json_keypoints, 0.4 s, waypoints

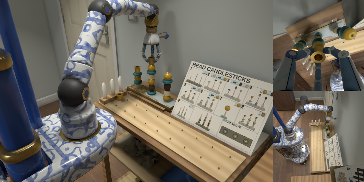R 597 126 249, 0 0 -100, -79 -61 0, 30, tips 0 -23 146, 19 11 146, -21 11 146. Base. Camera -252 -702 688, 58 66 -47, 74 -67 -4
{"arm": {"points": [597.6, 125.9, 368.7, 616.7, 141.3, 248.7, 577.4, 110.7, 248.8], "thumb": [0.0, -22.9, 145.9], "index": [19.3, 11.2, 145.9], "middle": [-20.7, 10.9, 146.5]}, "base": [0.0, 0.0, 0.000]}

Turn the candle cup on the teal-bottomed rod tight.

{"arm": {"points": [596.9, 126.4, 369.0, 612.4, 148.9, 248.9, 580.4, 103.4, 249.1], "thumb": [0.0, -26.2, 146.4], "index": [21.5, 12.3, 146.1], "middle": [-22.5, 12.7, 146.7]}}
